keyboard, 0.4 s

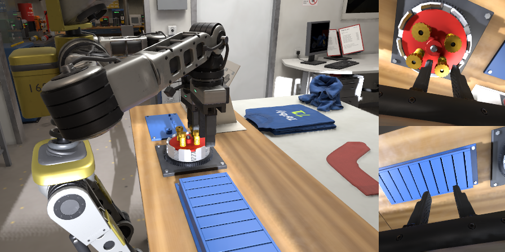R 34 266 597, 0 100 1, -23 -1 97, 40. L 6 365 901, 0 100 0, -34 0 94, 34. Base. Camera 468, -1 37 93, 100 2 0

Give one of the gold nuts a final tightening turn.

L> r6 q31
